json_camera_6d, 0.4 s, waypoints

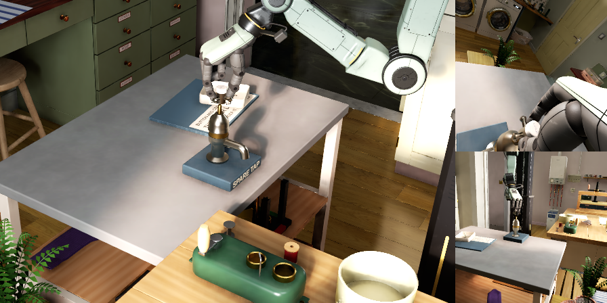R -18 -137 1784, -5 85 52, -98 7 -21, 9, tips 19 35 149, 21 72 150, 9 54 76, -14 51 68. Base. Camera 1029, 5 -85 -52
{"arm": {"position": [-0.018, -0.137, 1.784], "rotation": [0.215, 0.518, -0.828, -0.976, 0.072, -0.208], "gripper": 0.009, "thumb": [0.019, 0.035, 0.149], "index": [0.021, 0.072, 0.150], "middle": [0.009, 0.054, 0.076], "ring": [-0.014, 0.051, 0.068]}, "base": [0.000, 0.000, 0.000]}

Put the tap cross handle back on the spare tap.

{"arm": {"position": [-0.018, -0.133, 1.788], "rotation": [0.217, 0.523, -0.825, -0.975, 0.077, -0.207], "gripper": 0.000, "thumb": [0.021, 0.051, 0.145], "index": [0.024, 0.057, 0.145], "middle": [0.009, 0.053, 0.076], "ring": [-0.013, 0.051, 0.068]}, "base": [0.000, 0.000, 0.000]}
